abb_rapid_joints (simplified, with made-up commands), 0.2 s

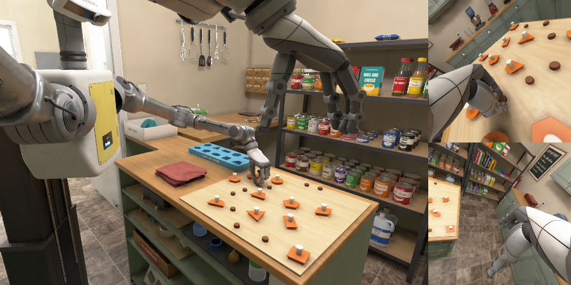R joints 2 124 13 123 101 -54 45, 532 -416 436, 0 0 -100, 100 0 0, 104, tips 9 -10 133, 25 112 135, 7 113 135, -11 113 131. L joints 43 54 -51 95 82 -49 -23, 666 234 25, 2 -5 -100, -49 87 -5, 8, tips 16 -33 134, 17 -67 136, 7 -47 81, -11 -44 71. Torso joints 810. Base. Camera 363 -772 515, 10 95 -28, 99 -10 0
T_ROB_R: MoveAbsJ [1.6,123.6,13.2,123.3,100.6,-54.0,44.7], v10, fine, tool0;
T_ROB_R: g_MoveTo 103.7;
T_ROB_R: Set_thumb [8.8,-10.0,133.1];
T_ROB_R: Set_index [24.9,112.2,134.9];
T_ROB_R: Set_middle [6.5,112.7,135.3];
T_ROB_R: Set_ring [-11.4,113.1,131.3];
T_ROB_L: MoveAbsJ [42.8,54.1,-50.5,95.3,82.2,-48.8,-23.5], v10, fine, tool0;
T_ROB_L: g_MoveTo 7.9;
T_ROB_L: Set_thumb [15.6,-32.5,133.9];
T_ROB_L: Set_index [16.9,-66.7,135.7];
T_ROB_L: Set_middle [7.0,-46.6,80.6];
T_ROB_L: Set_ring [-11.0,-43.7,71.1];
Set_torso [809.7];
Set_base [0.0,0.0,0.0];

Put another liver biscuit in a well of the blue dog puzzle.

T_ROB_R: MoveAbsJ [1.5,123.6,13.3,123.2,100.7,-53.9,44.6], v10, fine, tool0;
T_ROB_L: MoveAbsJ [42.8,54.0,-50.6,95.3,82.0,-48.7,-23.3], v10, fine, tool0;
T_ROB_L: g_MoveTo 4.3;
T_ROB_L: Set_thumb [15.6,-33.4,133.9];
T_ROB_L: Set_index [16.9,-62.0,135.7];
T_ROB_L: Set_middle [7.0,-46.6,80.7];
T_ROB_L: Set_ring [-11.0,-43.7,71.2];
